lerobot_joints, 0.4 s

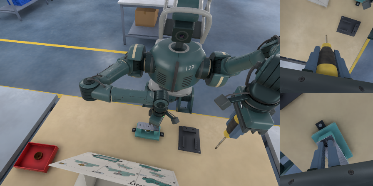R joints 98 28 -91 122 -83 88 -158, 329 -55 83, 0 0 -100, 95 -31 0, 8. L joints 145 17 -127 61 -38 105 126, 479 159 380, -1 0 -100, -100 -5 1, 29. Torso joints 333. Base. Camera 758 -59 790, -66 -13 -74, -18 98 -1
{"right_j1.pos": 98.1, "right_j2.pos": 27.6, "right_j3.pos": -91.3, "right_j4.pos": 122.2, "right_j5.pos": -82.9, "right_j6.pos": 88.5, "right_j7.pos": -157.8, "right_grip.pos": 7, "left_j1.pos": 144.9, "left_j2.pos": 17.0, "left_j3.pos": -126.8, "left_j4.pos": 60.8, "left_j5.pos": -38.2, "left_j6.pos": 104.6, "left_j7.pos": 125.8, "left_grip.pos": 26, "t1.pos": 333.4, "forward.pos": 0.0, "left.pos": 0.0, "turn_left.pos": 0.0}

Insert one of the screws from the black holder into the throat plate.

{"right_j1.pos": 97.7, "right_j2.pos": 27.6, "right_j3.pos": -91.6, "right_j4.pos": 122.3, "right_j5.pos": -83.4, "right_j6.pos": 88.3, "right_j7.pos": -157.8, "right_grip.pos": 4, "left_j1.pos": 144.8, "left_j2.pos": 17.0, "left_j3.pos": -126.8, "left_j4.pos": 60.6, "left_j5.pos": -38.3, "left_j6.pos": 104.7, "left_j7.pos": 125.7, "left_grip.pos": 0, "t1.pos": 333.4, "forward.pos": 0.0, "left.pos": 0.0, "turn_left.pos": 0.0}
